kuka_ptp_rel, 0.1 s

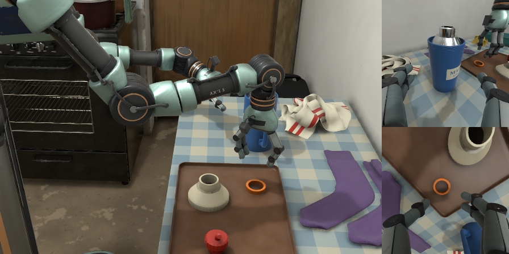R joints 28 3 73 2 -101 -128, 562 -258 97, -1 0 -100, -60 80 1, 60, tips 0 -39 145, 12 38 147, -12 38 147. L joints 13 -4 69 70 -55 2, 605 13 126, 51 -81 -29, -84 -54 0, 124, tips 0 72 145, 12 -70 147, -12 -70 147. Torso joints 842. Base. Camera 135 -1145 741, 23 83 -50, 96 -27 0

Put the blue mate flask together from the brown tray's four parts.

R: PTP_REL {A1 -0.34, A2 0.40, A3 -1.70, A4 0.39, A5 2.21, A6 0.32}
R: GRIP(59.9)
L: GRIP(124.0)
